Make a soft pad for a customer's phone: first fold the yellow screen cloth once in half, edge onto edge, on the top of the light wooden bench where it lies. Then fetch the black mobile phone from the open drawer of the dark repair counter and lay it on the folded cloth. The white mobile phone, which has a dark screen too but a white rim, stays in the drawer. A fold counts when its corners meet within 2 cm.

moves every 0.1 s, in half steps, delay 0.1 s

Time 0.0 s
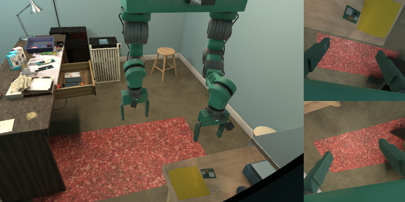C537 R489661431500600500404500473104e485634519 L570661401500600500404500473104e590623490

hold
R505502493500494500500 L507500505500498500500
R513506481500486500500 L517500511500496500500
R525516460500472500500 L541500521500494500500
R540524438500456500500 L564500534500490500500
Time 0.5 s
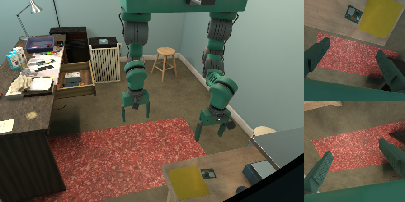C537 R491662428500600500406500465104e485634517 L573661402500600500404500471104e591623491

R549530422500444500500 L580500544500486500500
R554530415498438499500e510506421 L587500548500484500500
R555532414498436499500e513498422 L588500551502484501500e517506530
R557532412498436499500e516498421 L590500552503484499500
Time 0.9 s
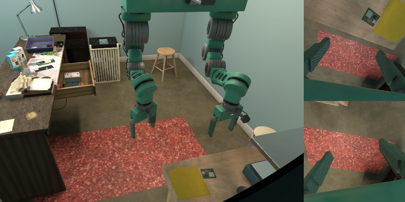C537 R501669412500600501429500430104e486636502 L590661412500600499408500461104e596626501

R557532412498436499500 L589502549501484498500
R555532413498436499500 L583502547500486500500
R555534413498436499500 L565500538500488500500
R555532412498436499500 L544500525503492499500
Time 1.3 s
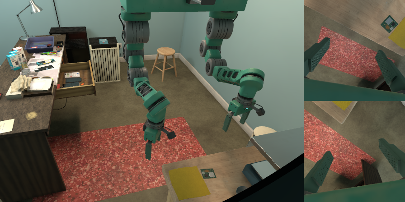C537 R514676393500600501469501405104e490635484 L608661422500600499413499451104e601629511

R553532413498438499500 L523500513503496499500
R552530417496440499500 L509500503
R543524435498452499500
R529518455498468499500
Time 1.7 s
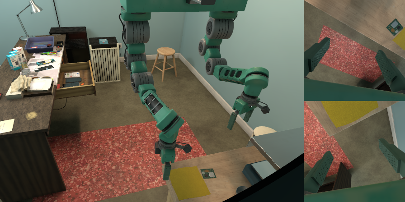C537 R524682377500600501509501400104e496633466 L613660425500600500414500449104e602629513

R514510473498482499500
hold
R501500498
hold
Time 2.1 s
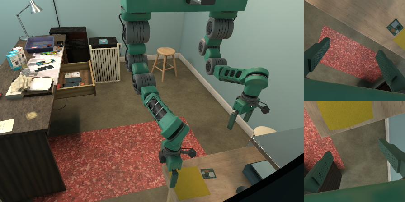C537 R528684371500600500525501403104e499631460 L613661425500600500414500449104e602629513

R500500500498500499460
R508506503500500500460
R519512505500500500460
R541524511
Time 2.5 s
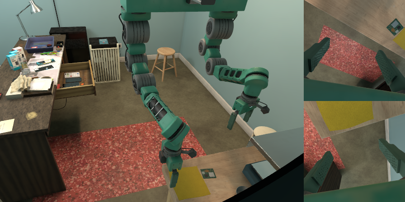C537 R528685371500600500524500403104e499631460 L613661425500600500414500449104e602629513

R564536517500500500460
R581548523500500500460
R587552523498502499460
R575554521499502497466
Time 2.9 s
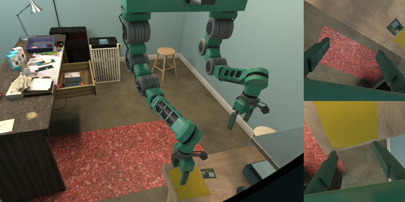C537 R541692374500600500525500403076e503633461 L613661425500600500414500449104e602629513

R558552517501500498500
R535552510
R518554504 L500500500
R504550501
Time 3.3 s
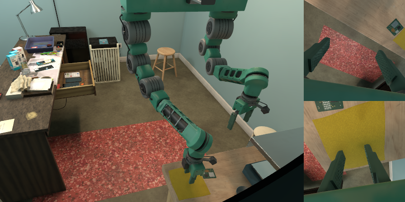C537 R554705378500600500524500403042e508635460 L613661425500600500414500449104e602629513

R500534500
R499522497
R500520500
R499514502
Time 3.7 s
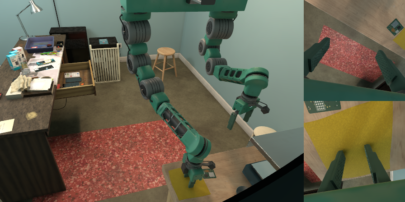C537 R554712378500600500524500403042e508637460 L613661425500600500414500449104e602629513

R499508502
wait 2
R499510502500500500494
R499512502500500500490
R499514502500500500490
R499514504500500500490
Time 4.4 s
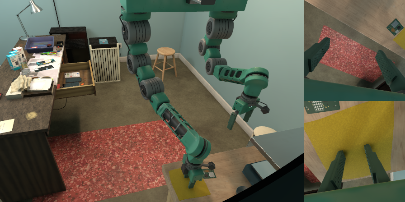C537 R554713378500600500524500403042e509637460 L613661425500600500414500449104e602629513

R497516503
R497516503500500500490
R496514505500500500490
R498514506
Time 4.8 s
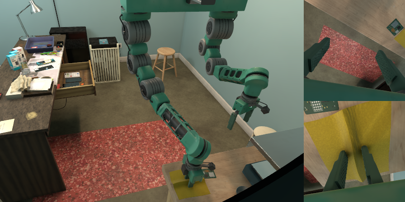C537 R555713377500600500524500403030e509637459 L613661425500600500414500449104e602629513

R498514506500500500495
R499514504500500500492
R497514503
R497514503500500500497
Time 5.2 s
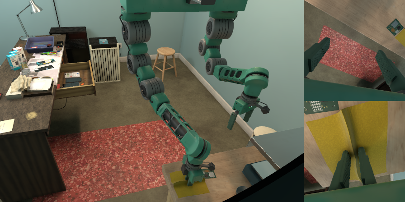C537 R555714378501600500524500403015e509637460 L613661425500600500414500449104e602629513

hold
R496514505500500500495
R496516505
hold
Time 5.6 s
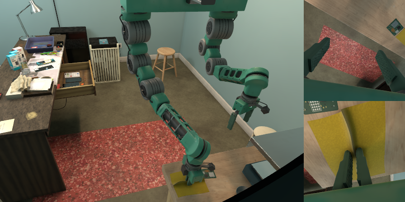C537 R555714378501600500524499403007e508637460 L613661425500600500414500449104e602629513

R498516506499500502495
hold
hold
R498514506
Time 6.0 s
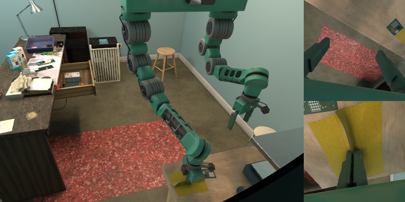C537 R555714378500600499523499403002e509637460 L613661425500600500414500449104e602629513

R496512505
R498510506
R498502506
R498494506
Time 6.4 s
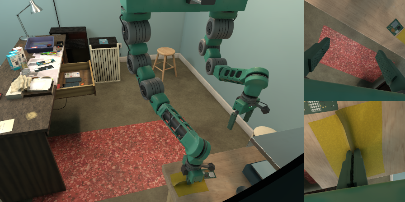C537 R555714378500600499523499403002e508638460 L613661425500600500414500449104e602629513

hold
hold
R499498497
R500498500
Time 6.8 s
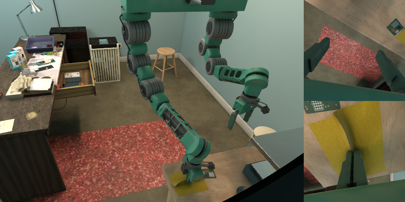C537 R554714378500600499524499403002e508638460 L613661425500600500414500449104e602629513

hold
hold
hold
R494474517
R488450538
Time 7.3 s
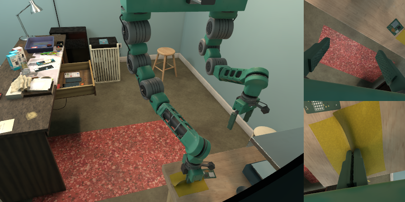C537 R554713378500600499524499403002e508638460 L613661425500600500414500449104e602629513

R482440562
R480446580
R478458590
R475474597
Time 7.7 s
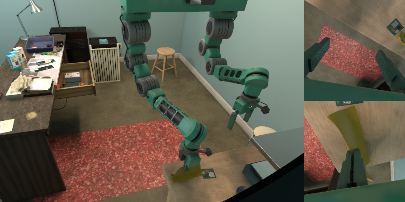C537 R551702390500600498524498403002e502641472 L613661425500600500414500449104e602629513

R475496599
R477516594
R485536558
R497548514504500499500
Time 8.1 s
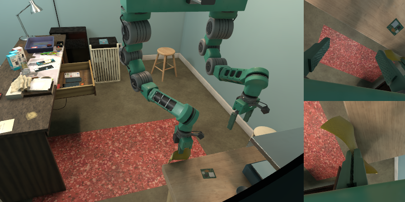C537 R546700411500600499524499403002e493645490 L613661425500600500414500449104e602629513

R510538467516500504500
R514522443527500508500
R517508436530500506500
R513506441526500505500
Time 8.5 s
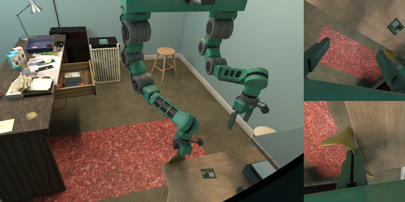C537 R547708407497599510523510403002e498644481 L613661425500600500414500449104e602629513

R512508449523500506500
R511508459521500506500
R510506465518500504500
R507508469518500504500e534446423
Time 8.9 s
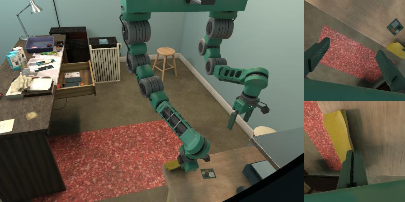C537 R549710396493595529523530407002e509635459 L613661425500600500414500449104e602629513

R506508470518498504500e535442421 Le500498500
R507504475516500504500
R506500483514500503510
R503496492508500501500
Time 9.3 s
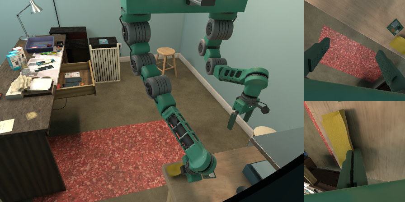C537 R551712390490590542522543412002e516623443 L613661425500600500414500449104e602629513

hold
hold
R500500500500500500500
hold
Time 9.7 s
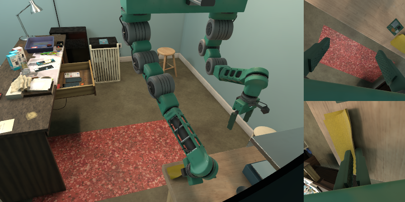C537 R551711390489589545521547414012e518619438 L613661425500600500414500449104e602629513

hold
hold
hold
hold
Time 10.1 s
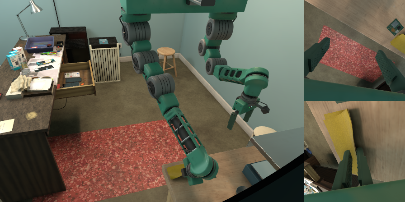C537 R551711389489588545521547414012e518619438 L613661425500600500414500449104e602628513

R500490494500500500504
R502478488500500500509
R504466482
R505460485500500500521
